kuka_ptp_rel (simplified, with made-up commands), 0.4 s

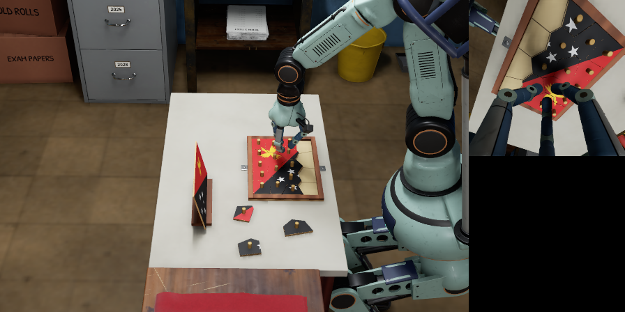R joints 13 -4 129 4 42 -18, 338 -71 68, 0 -1 -100, 100 5 0, 17, tips 0 -17 147, 14 8 147, -14 8 147. Torso joints 22. Base. Camera 486 1253 1178, -1 -75 -66, -100 0 1

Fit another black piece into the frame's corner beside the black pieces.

PTP_REL {A1 -15.12, A2 2.44, A3 -3.79, A4 -5.58, A5 0.96, A6 17.71}
GRIP(16.5)
